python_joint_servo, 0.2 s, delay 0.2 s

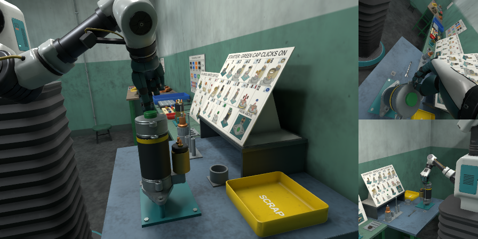R joints 38 39 81 73 -112 -76, 484 -395 251, 8 -5 -100, 8 100 -4, 0, tips 15 38 123, 24 52 125, 6 54 124, -10 43 56, -22 42 51. Torso joints 446. Base. Camera 460 -959 361, 17 95 -25, 98 -20 -7
arm.servo_j([0.656, 0.680, 1.421, 1.278, -1.954, -1.323])
arm.gripper.move(0.000)
arm.move_thumb(0.015, 0.038, 0.123)
arm.move_index(0.024, 0.052, 0.125)
arm.move_middle(0.006, 0.054, 0.124)
arm.move_ring(-0.010, 0.043, 0.056)
arm.move_little(-0.022, 0.042, 0.051)
torso.move(0.446)
base.move(0.000, 0.000, 0.000)

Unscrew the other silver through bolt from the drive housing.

arm.servo_j([0.535, 0.767, 1.561, 1.328, -1.750, -1.055])
arm.gripper.move(0.006)
arm.move_thumb(0.015, 0.035, 0.124)
arm.move_index(0.024, 0.056, 0.125)
arm.move_middle(0.007, 0.058, 0.124)
arm.move_ring(-0.011, 0.042, 0.057)
arm.move_little(-0.021, 0.041, 0.051)
